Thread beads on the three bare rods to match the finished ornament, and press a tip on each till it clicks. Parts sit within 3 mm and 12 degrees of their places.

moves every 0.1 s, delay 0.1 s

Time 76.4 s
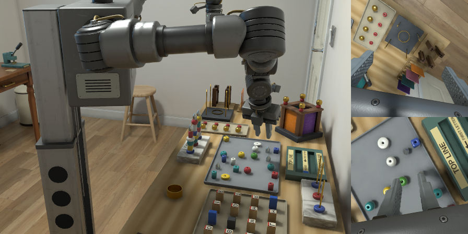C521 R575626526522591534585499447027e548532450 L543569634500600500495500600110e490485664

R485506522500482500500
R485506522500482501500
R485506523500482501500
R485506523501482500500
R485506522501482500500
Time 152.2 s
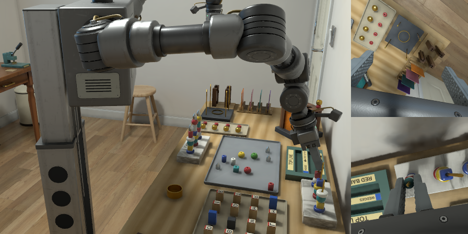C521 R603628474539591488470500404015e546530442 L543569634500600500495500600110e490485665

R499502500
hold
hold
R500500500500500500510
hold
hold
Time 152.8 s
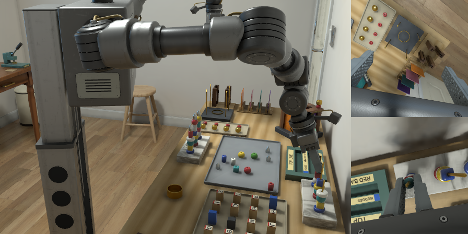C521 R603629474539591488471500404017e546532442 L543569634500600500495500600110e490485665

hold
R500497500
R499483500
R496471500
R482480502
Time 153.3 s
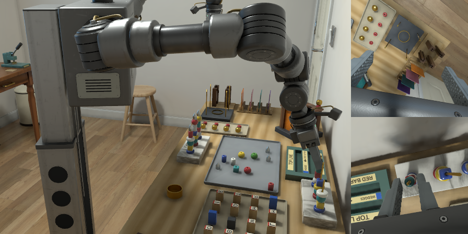C521 R603625474539591488471500404025e546530441 L543569634500600500495500600110e490485665

R466498503
R457515504e498503493
R457524503e500509496
R458528504e502514500
R459527504e503522500
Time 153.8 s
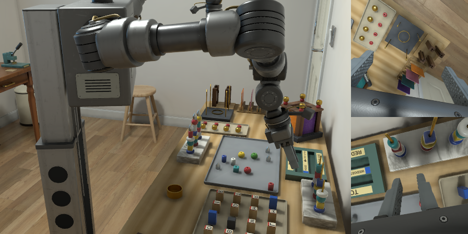C521 R584628476539591488471500404025e544528437 L543569634500600500495500600110e490485665

R468521504e502525498
R478515502e501520498
R489508501
hold
hold
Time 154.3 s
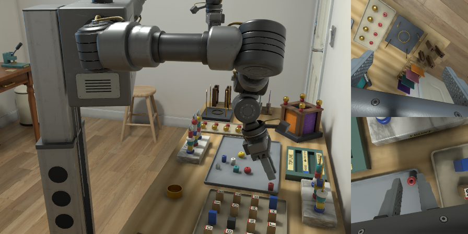C521 R572637478539591488471500404025e545537437 L543569634500600500495500600110e490485665

hold
R500508499
R500517499
R500519499
R500516500
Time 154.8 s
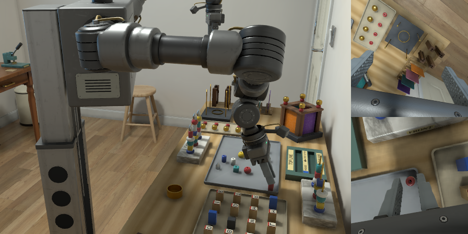C521 R571641477539591488471500404025e545540437 L543569634500600500495500600110e490485665

R499510500
R500506500
R500502500
hold
R500499500500500500486
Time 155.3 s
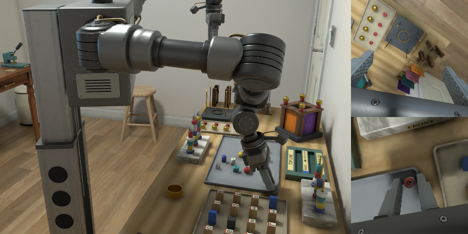C521 R571646477539591488471500404025e545544437 L543569634500600500495500600110e490485665

hold
R500500500
hold
R500497499
R502484497500500500495
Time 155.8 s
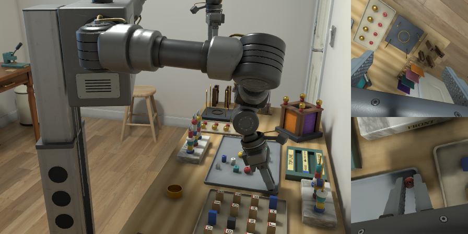C521 R571645477539591488471500404015e545544437 L543569634500600500495500600110e490485665

R506470493
R514464483e491469481
R522464473
R526466467
R527467466
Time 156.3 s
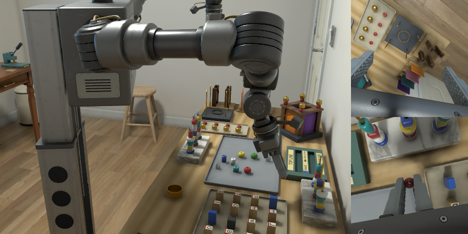C521 R579629469539591488471500404015e541533430 L542569634500600500495500600110e490485665

R527468466
R528469466
R529472465
R529477465
R524486470e493494492
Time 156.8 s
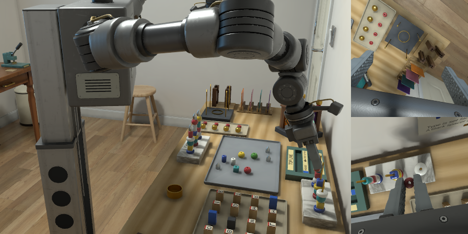C521 R593613450539591488471500404015e532524416 L542569634500600500495500600110e490485665

R517494479e497496497
R509498489
hold
hold
hold
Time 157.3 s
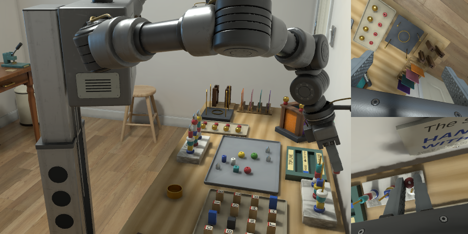C521 R600611442539591488471500404015e530523414 L543569634500600500495500600110e490485665

R494500504
R488501507
R487505507
R490511506
R494514504
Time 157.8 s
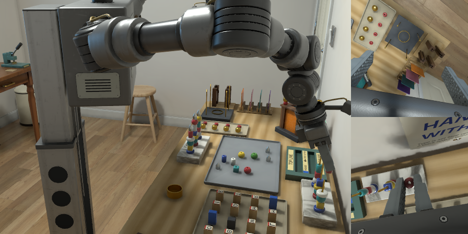C521 R595612445539591488470500404015e530523413 L543569634500600500495500600110e490485665

R498514501
R500513500
R500511500
R500513500
R500517500
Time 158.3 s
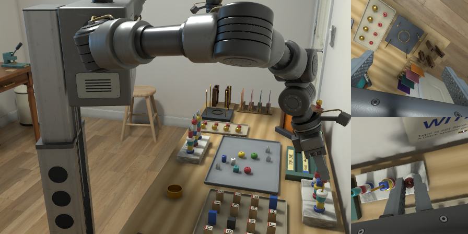C521 R594619445539591488470500404015e531527414 L543569634500600500495500600110e490485665

R500517500
R500513500
R500506500
hold
hold
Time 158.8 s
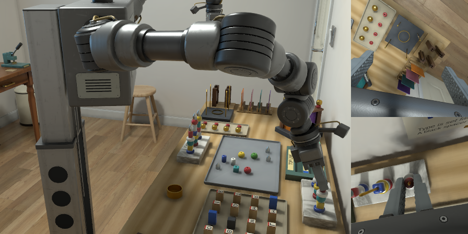C521 R594626445539591488471500404015e532531414 L543569634500600500495500600110e490485665

hold
hold
R500500499500500500510
R500500500500500500509
hold
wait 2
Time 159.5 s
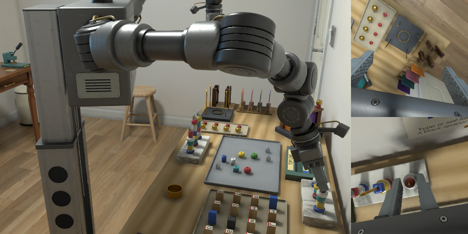C521 R594626446539591488471500404024e532531414 L543569634500600500495500600110e490485665

hold
R499490500
R498474501
R493468511e498477503
R483476527
R475490539
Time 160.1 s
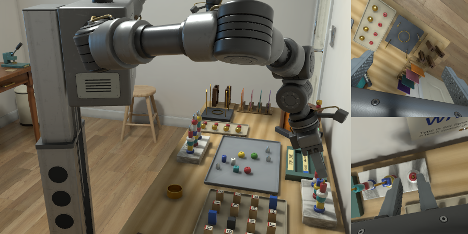C521 R592616449539591488471500404024e531526414 L543569634500600500495500600110e490485665

R473504544
R472513545
R472517544e520504536
R472517544
R471517544
